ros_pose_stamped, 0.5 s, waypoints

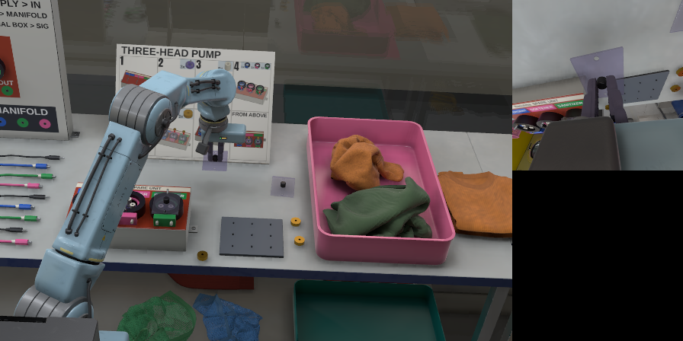R 610 -259 123, 1 0 -100, 0 -100 0, 12. Camera -809 -322 1177, 79 -3 -61, 1 -100 5
pose: {position: {x: 0.6102, y: -0.2591, z: 0.1230}, orientation: {x: 1.000, y: -0.001, z: 0.003, w: 0.000}}
gripper: {position: 0.0121}

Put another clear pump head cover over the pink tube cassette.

pose: {position: {x: 0.4810, y: -0.1023, z: 0.1440}, orientation: {x: 1.000, y: 0.003, z: -0.001, w: -0.002}}
gripper: {position: 0.0002}
